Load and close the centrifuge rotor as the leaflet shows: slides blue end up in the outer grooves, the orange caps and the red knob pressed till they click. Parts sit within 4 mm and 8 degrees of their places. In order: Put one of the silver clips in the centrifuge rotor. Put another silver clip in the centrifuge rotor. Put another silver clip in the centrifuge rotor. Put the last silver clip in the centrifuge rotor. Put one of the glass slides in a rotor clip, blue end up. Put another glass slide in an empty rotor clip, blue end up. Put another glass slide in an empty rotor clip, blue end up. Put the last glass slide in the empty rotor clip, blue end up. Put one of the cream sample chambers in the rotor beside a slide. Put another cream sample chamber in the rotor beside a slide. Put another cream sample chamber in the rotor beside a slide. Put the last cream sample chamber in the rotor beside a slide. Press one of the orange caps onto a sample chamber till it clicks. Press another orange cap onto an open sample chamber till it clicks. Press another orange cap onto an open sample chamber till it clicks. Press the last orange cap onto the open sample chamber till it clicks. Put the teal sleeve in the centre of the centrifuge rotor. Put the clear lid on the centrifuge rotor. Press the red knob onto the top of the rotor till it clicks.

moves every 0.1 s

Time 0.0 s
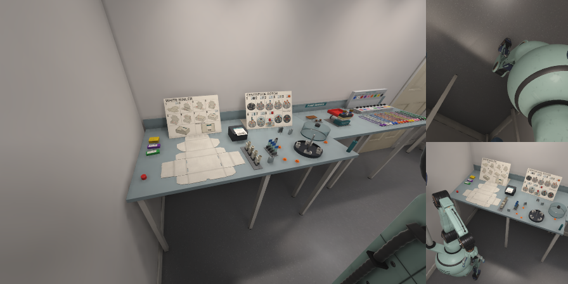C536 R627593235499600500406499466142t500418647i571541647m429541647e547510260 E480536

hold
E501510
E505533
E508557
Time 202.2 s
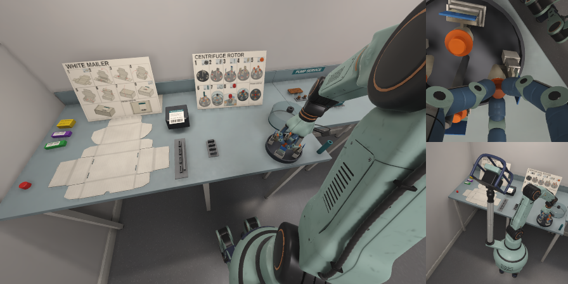C553 R580625345492600495415491448010t500489646i512507646m488507647e555511285 E483553

R500508500t500509496i482492489m518493489
R499511499
Rt500511494i484491490m516491490
R499509499
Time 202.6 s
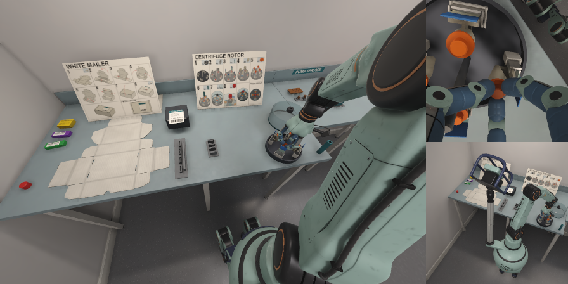C553 R580626346492600496415491448010t500489645i512507646m488507646e555511286 E483553

R499504499
R499499499
R499498499
hold
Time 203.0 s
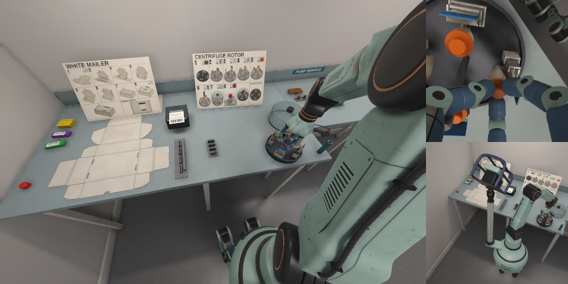C553 R580625345492600495415490448010t500489645i512508646m488507646e555511285 E483553

hold
hold
Rt500506498i492495496m508495496
Rt500501500i499500500m501500500
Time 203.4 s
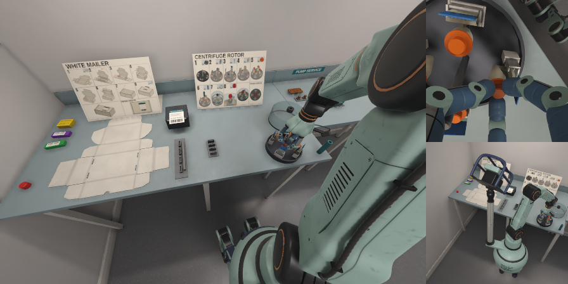C553 R580625345492600495415491448010t500489645i512508646m488507646e555511285 E483553

Rt500498500i502501500m498501500
Rt500497500i503501500m497501500
hold
Rt500498500m498501500
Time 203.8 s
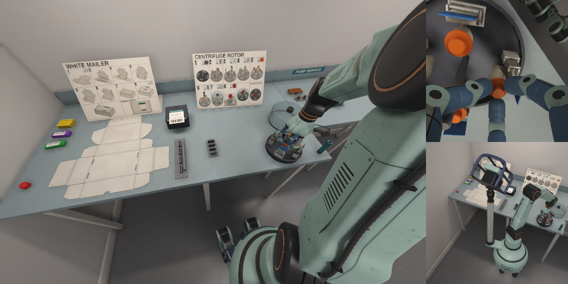C553 R580625345492600495415491448016t500486646i515509646m486508647e555511285 E483553

Rt500497500
Rt500497501
hold
Rt500498501
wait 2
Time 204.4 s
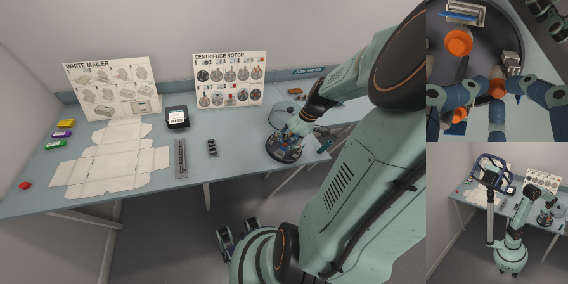C553 R580625345492600495415491448019t500482647i515509646m485509647e555511285 E483553

R500487500
R503474500
R518468500500503499500
R535470501501505499500
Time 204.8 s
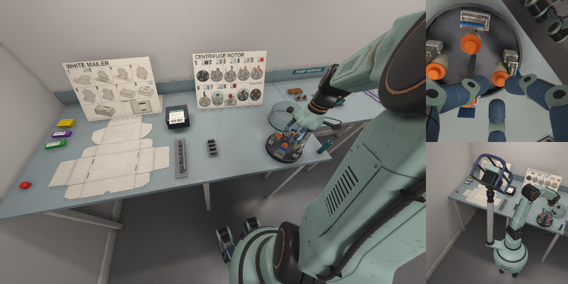C553 R584616345493600495414491450019t500482647i515509646m485509647e554509282 E483553

R551481504501507498500
R562493505501508497500
R567502505501509497500
R567506504501509496500
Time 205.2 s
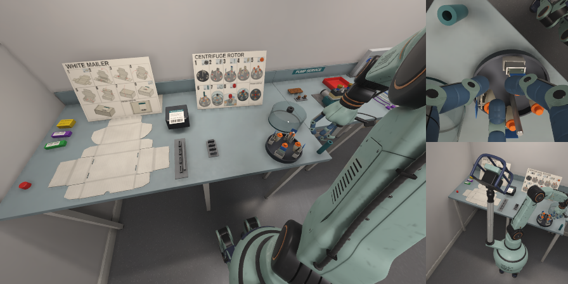C553 R613611347495600498408495462019t500482647i515509646m485509647e563512286 E483553

R560510503501508496500
R550513503501507496500
R534515503501505497500
R520515502501503498500
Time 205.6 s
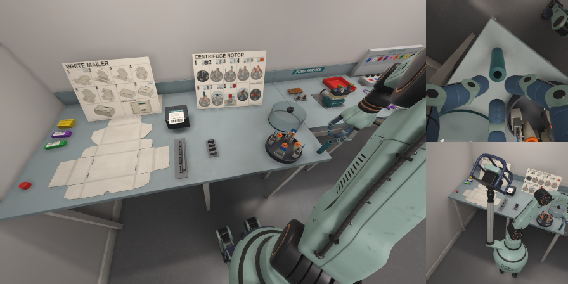C553 R631617349499600500404499470019t500482647i515509646m485509647e575518293 E483553

R509510501
hold
hold
hold
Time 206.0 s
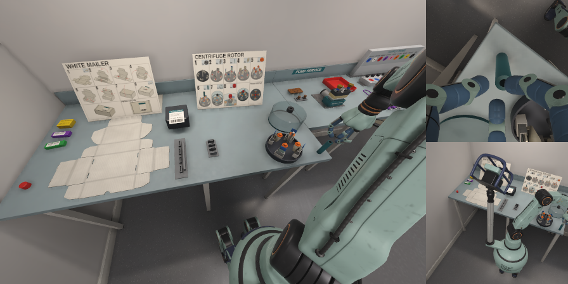C553 R633619349500600500404500471019t500482647i515509646m485509647e576520294 E483553

R495504499t500493500i507504500m494504500
R492507498
R493508498m495503500
R497510499i502501500
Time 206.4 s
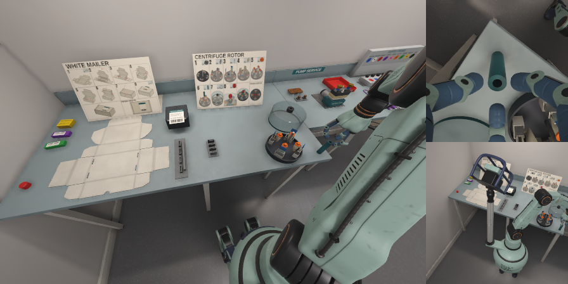C553 R630621348500600500404500471033t500475647i521513646m479512647e575519294 E483553

R499516500
R500521500
R500514500
hold
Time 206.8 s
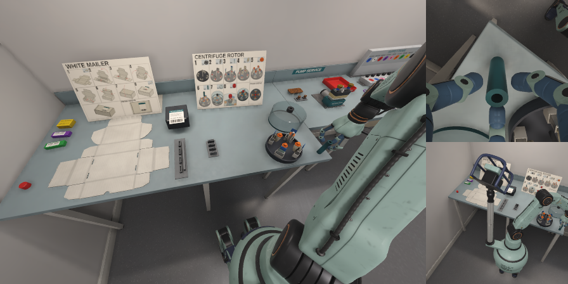C553 R630628348500600500404500471034t500475647i521513646m479513647e577521296 E483553

hold
R500500500
Rt500505500i496498500m504497500
hold
Rt500505500i496497500m505497500
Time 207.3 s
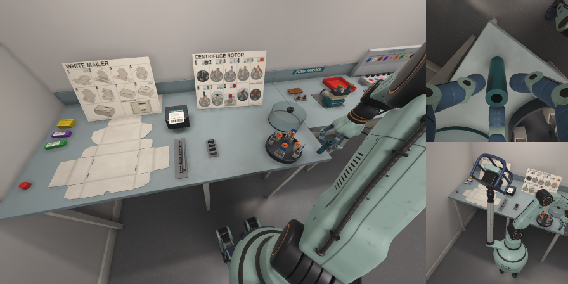C553 R630628348500600500404500471027t500479647i519511647m481511647e577521296 E483553

Rt500504500i496497500m504498500
Rt500503499i497498499m504498499
Rt500508496i491495495m510494495
Rt500504499i496498498m504497498
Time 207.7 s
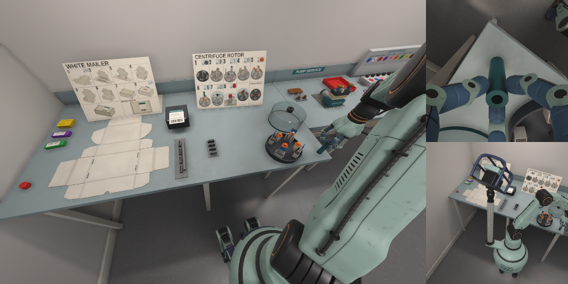C553 R630628348500600500404500471018t500483646i515509646m486508646e577521296 E483553

Rt500508497i490494496m510494495
Rt500513494i484491491m517491490
Rt500514493i483490490m518490489
R500498500t500512493i485491491m516491490
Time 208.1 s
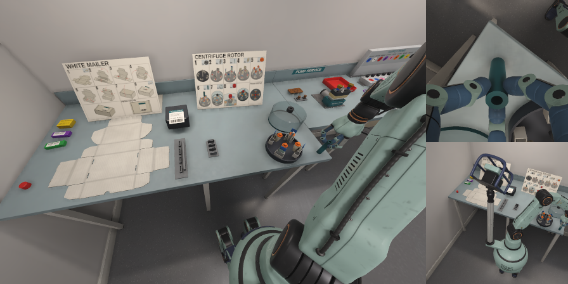C553 R630628348500600500404500471015t500485646i514508645m486508646e577521296 E483553

R499488500t500511494i485492492m516491491
R497475500
R489459501500497500500t500512494i484492491m517490490
R479448502500494500500t500513494i483492491
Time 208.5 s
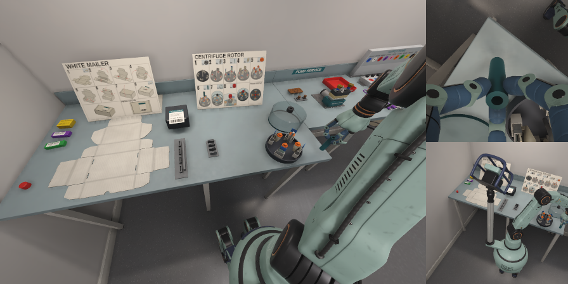C553 R628618348500600500405500469015t500485645i514507645m486508646e573518292 E483553

R466446504500491500500
R455452505500488500500
R447462506499485500500
R442470506499484501500
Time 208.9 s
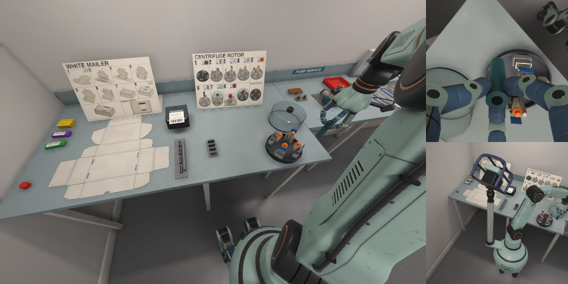C553 R610597351501600500412501453015t500485645i514508645m486508646e560510283 E483553

R445482506500484501500t500512494i485492491m516490490
R451492505500486501500t500511495i485493492m516491491
R463500504500490501500m515491491
R478506503500494501500
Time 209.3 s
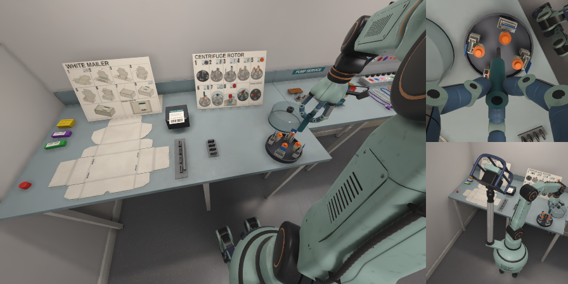C553 R589592353501600500423501436015t500485646i514508645m486508646e552508277 E483553

R489506502500497501500i486493493m515492492
Rt500510495i487494493m514492492
hold
Ri488494494m513492493
Rt500509496m513493493
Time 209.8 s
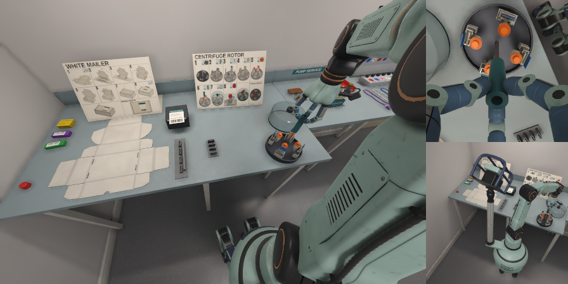C553 R586593353500600500425500434016t500485646i514508645m486508646e552508277 E483553

R501502500
R501504500
R501506501501500501500i489495495m512493494
R501506501t500508496
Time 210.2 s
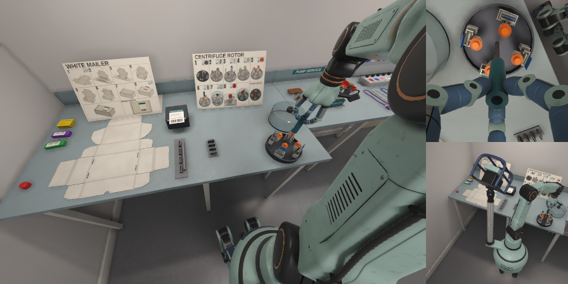C553 R587595353499600501425500434016t500485646i514508646m486508646e552508277 E483553

R501506500m511494494
R500506500i490495495
R500505500t500507497i490496495m510494495
R500503500
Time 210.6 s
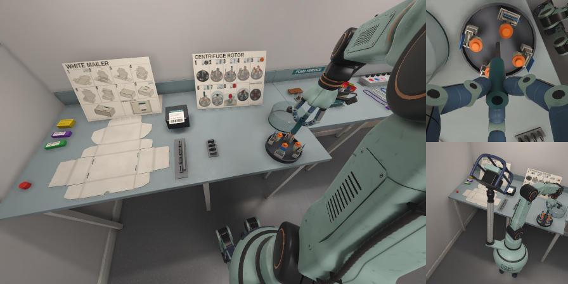C553 R587597353499600501425500434016t500485646i514508646m486508646e552508278 E483553

Rm511494494
hold
Ri492496496m510495495
R500501500t500506497
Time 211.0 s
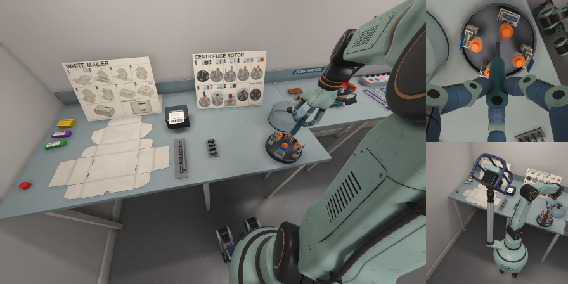C553 R587598353499600501425500434016t500484646i514508646m486508646e552508278 E483553

R500508500
R500517500
R500527500
R500534500t500508496i490495495m512494494
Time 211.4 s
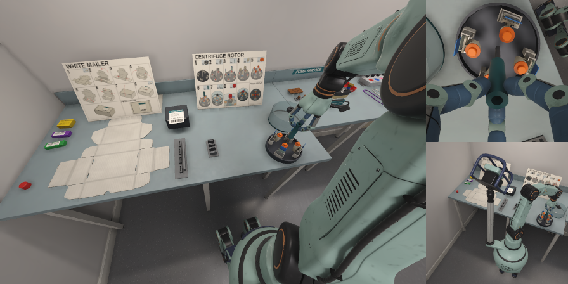C553 R587607353499600501424500434016t500484646i514508646m486508646e553509280 E483553

R500538500
R500537501i489494494m512493493
R500532500t500509496i488494494m513493493
R500525500m514492493
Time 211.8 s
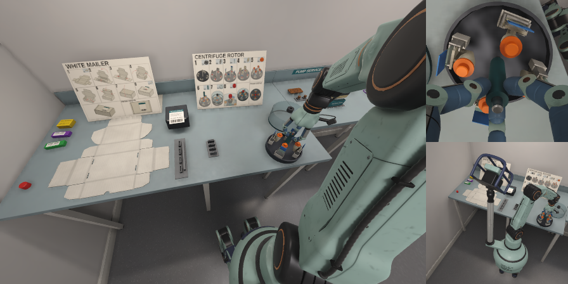C553 R587622353499600501425500434016t500485646i514508646m486508646e556512286 E483553

R500517500i487494493m514492492
R500510500
R500505500i488494494
Rm514493493
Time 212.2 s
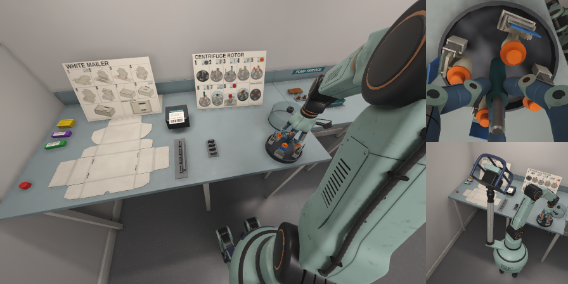C553 R587626353499600501425500434016t500485646i514508645m486508646e557513289 E483553

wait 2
Rt500505498i494497497m507496497
Rt500499500i499500500m500499500
Rt500498500i502501500m498501500
R500500500t500496500i503502500m497502500
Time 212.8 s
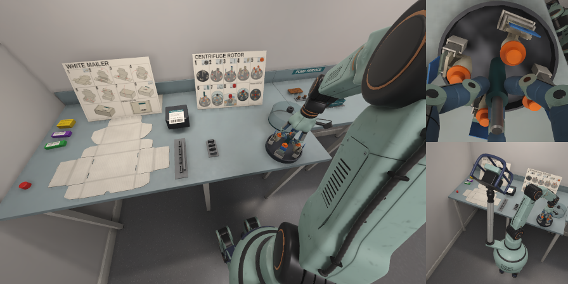C553 R587626353499600501425500434018t500483646i515508646m485508646e557513289 E483553

Rt500496500i504502500m497502500
hold
Rt500498500m498502500
Rt500498500i502501500m498501500
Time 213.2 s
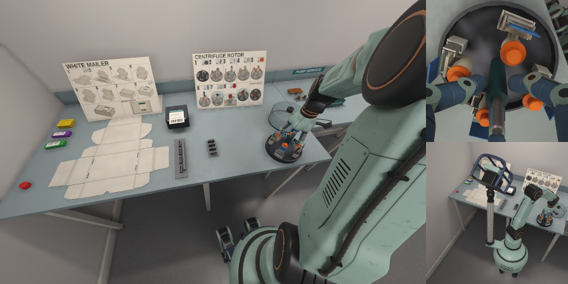C553 R587626353499600501425500434027t500478646i519511646m481511646e556513289 E483553

R500493500m498501500
R500481500
R500465500
R500449500
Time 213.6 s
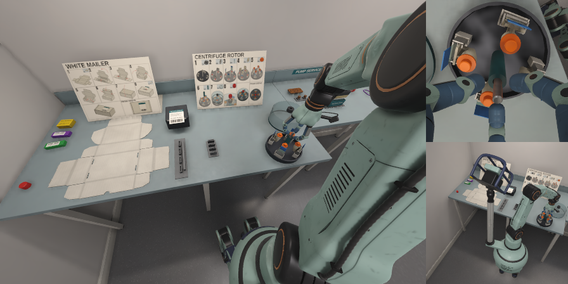C553 R587614353499600501424500434030t500477646i520511646m480512646e555511285 E483553

R505452513500499499500
R513470536499498499500
R519489554499497500500i500500501
R522501561499496501500
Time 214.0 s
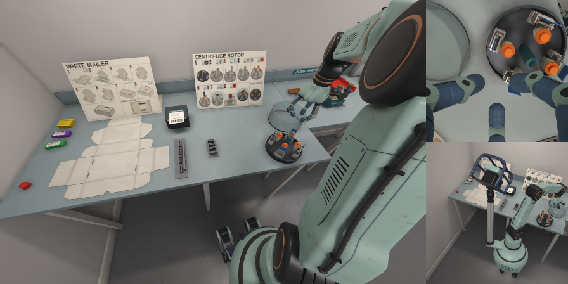C553 R593603370500600500427500432030t500477646i520512646m480512646e558514291 E483553

R522507561500496500500t500499500
R521512560500497499500
R519517556501497500500
R517521548501497500500
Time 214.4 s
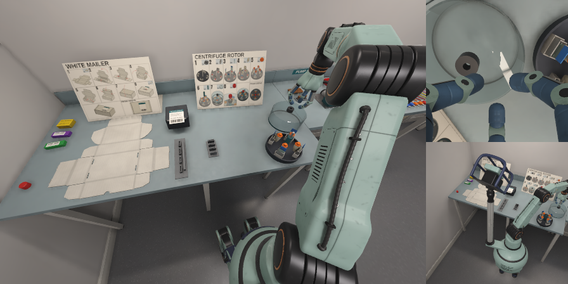C553 R602608395499600500430499428031t500476646i520511647m480512646e568532313 E483553

R514522536
R508521521501499499500
R503516510
hold
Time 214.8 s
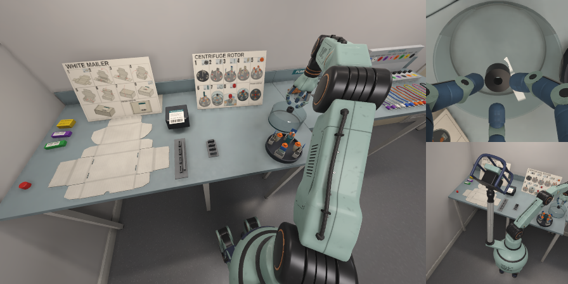C553 R605615403500600500431500427031t500476646i520511647m480512646e573545322 E483553

hold
hold
R499504499t500492501i508505500m493504500
R497508499
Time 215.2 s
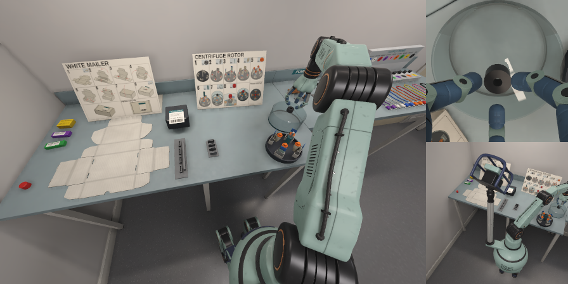C553 R604616403500600500431500427039t500472647i524514647m477513646e572544322 E483553

R497509500t500494500
R498510500m497502500
R500515500
R500518500
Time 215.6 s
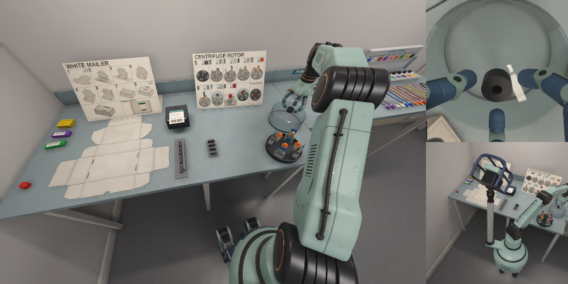C553 R604622403500600500431500427048t500468646i528516647m472516647e572545323 E483553

R500513500
hold
hold
hold
Rt500510500i491494500m509495500
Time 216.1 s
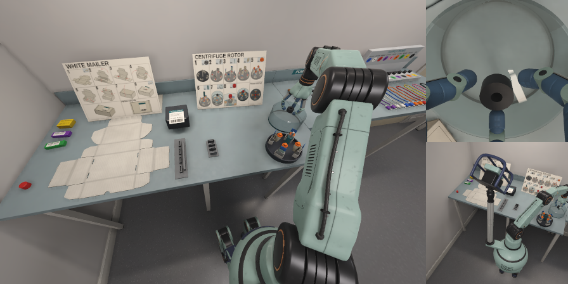C553 R604624403500600500431500427048t500468646i528516647m472516647e572545323 E483553

Rt500506499i492495498m508496498
Rt500503500i496498500m503498500
Rt500502500i498499500m502499500
Rt500509497i489494495m511494496
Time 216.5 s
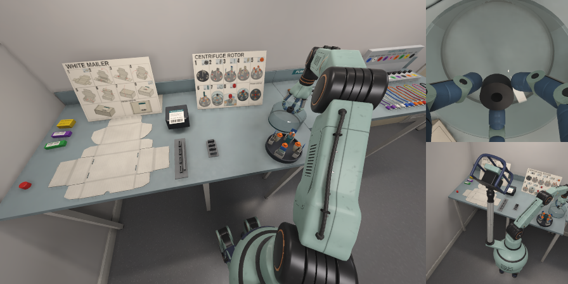C553 R604624403500600500431501427034t500475646i522512646m478513646e572545323 E483553

Rt500504500i497498500m503498500
Rt500506498i491495497m508495497
Rt500514494i481489490m519489490
Rt500521489i473485482m527484482
hold
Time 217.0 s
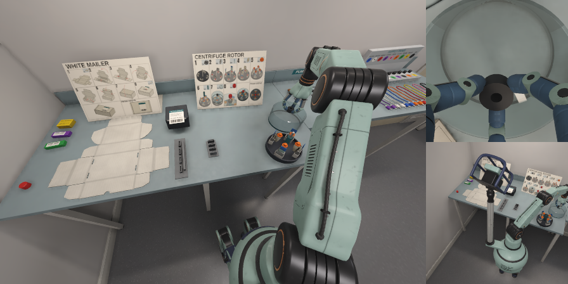C553 R604624403500600500431500427026t500479645i518509645m481511645e572545323 E483553

R500495500m526485483
R500488500
R500477500i475487484
R499465499
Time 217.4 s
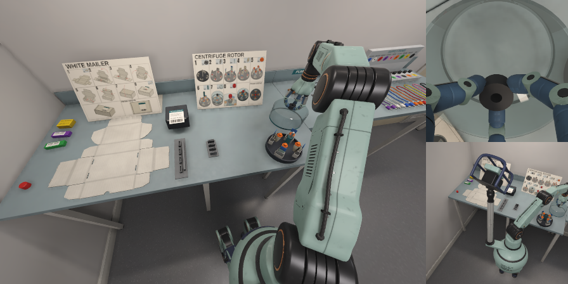C553 R604617403500600500431501427026t500479645i518509645m481511645e572544322 E483553

R498458494
R496455488
R493456481500501501500
R490461473499502501500
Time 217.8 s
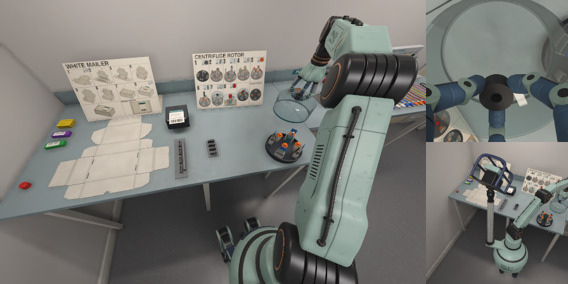C553 R601599396500600501430500428026t500479645i518509645m481511645e570536317 E483553

R488468465499502500500
R487475460500502500500
R485483455500502500500
R484492455499503500500
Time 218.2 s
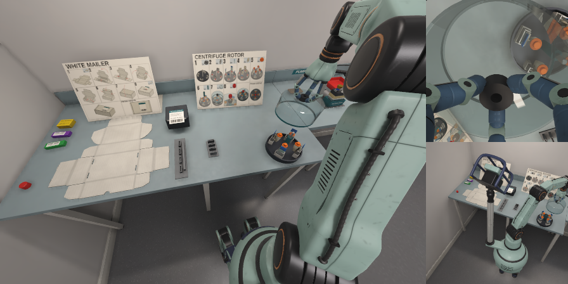C553 R595590379500600501428501430026t500479645i518509645m481511645e563520301 E483553

R484500455499503500500
R484509456499503500500
R486517460
R488525465499502500500i474488484
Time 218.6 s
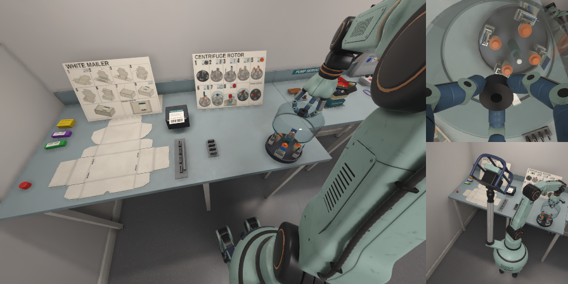C553 R589595360500600500426500433026t500479645i518509645m481511645e555511285 E483553

R491529473
R494530483
R497525492
R499519497500501501500
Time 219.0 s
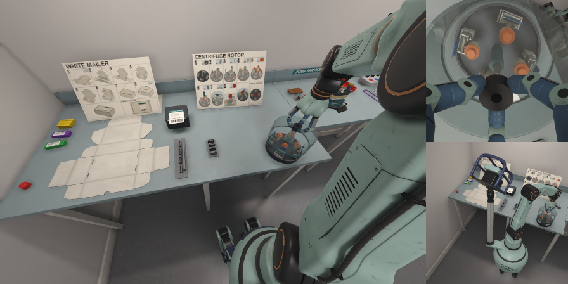C553 R586607353500600500425500434026t500479645i517510645m481511645e553509281 E483553

R499511499
R500504500500500500500
hold
hold
hold
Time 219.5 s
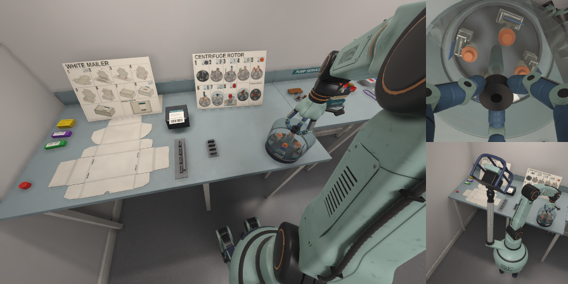C553 R586610353500600500425500434026t500479645i517510645m481511645e554510282 E483553

R501501500
R501504500501500499500
R501505500
R501505500
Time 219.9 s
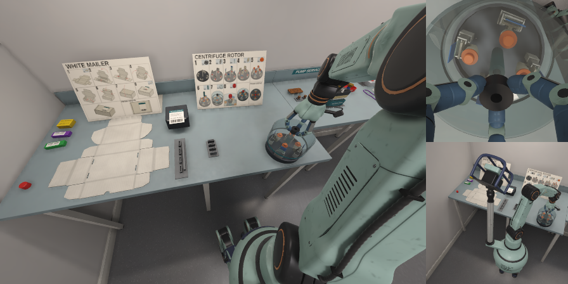C553 R587611353501600501425501434026t500479645i517510645m481511645e554510282 E483553

R501505500
R500505500
R500505500
R500505500
